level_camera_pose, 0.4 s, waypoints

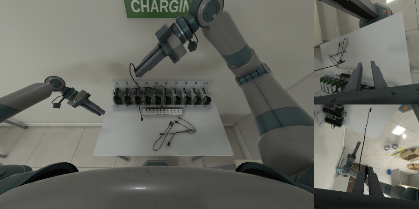R -66 256 318, -75 63 -20, 26 0 -97, 11. L -351 582 326, 55 82 -15, -83 55 0, 27. Base. Head 0 56. Camera 804, 0 83 56, 100 0 0
R484564330425563480526500403011 L412646331555582485417555500027 B500500500 E500500

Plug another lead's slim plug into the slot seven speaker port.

R484564330425563480526500403000
